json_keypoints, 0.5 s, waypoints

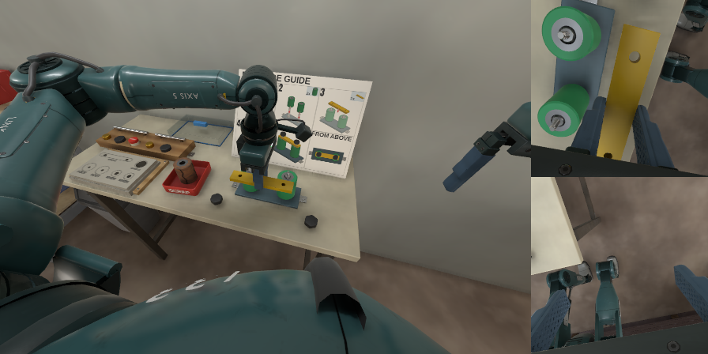R 373 -266 248, -1 0 -100, 0 -100 0, 110. L 399 117 135, 1 -1 -100, -100 -1 -1, 29. Base. Head 16 46. Camera 106 22 461, 67 19 -72, 27 -96 0
{"right": {"points": [373.9, -266.2, 367.7, 373.1, -201.5, 247.6, 373.1, -331.5, 247.8]}, "left": {"points": [398.7, 117.2, 254.7, 374.9, 116.2, 134.5, 424.1, 116.8, 134.8]}, "base": [0.0, 0.0, 0.000], "head": [0.278, 0.804]}

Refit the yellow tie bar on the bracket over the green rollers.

{"right": {"points": [374.2, -266.1, 367.6, 373.3, -201.3, 247.5, 373.3, -331.3, 247.7]}, "left": {"points": [468.9, 117.0, 248.1, 460.0, 116.2, 128.0, 480.0, 116.5, 128.2]}, "base": [-0.2, 0.1, 0.000], "head": [0.276, 0.803]}
